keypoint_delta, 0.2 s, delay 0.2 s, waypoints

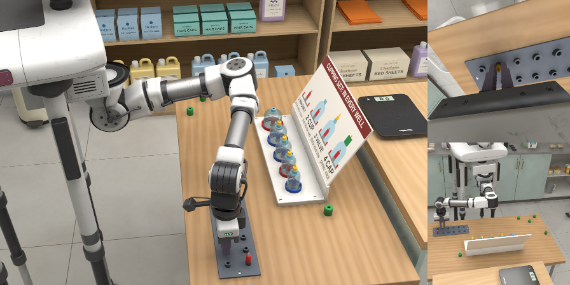R 14 961 827, 0 100 0, -9 0 100, 11. Base. Camera 991, -1 61 79, 100 2 0

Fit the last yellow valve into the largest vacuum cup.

R506452523500499511502499489 B500500500
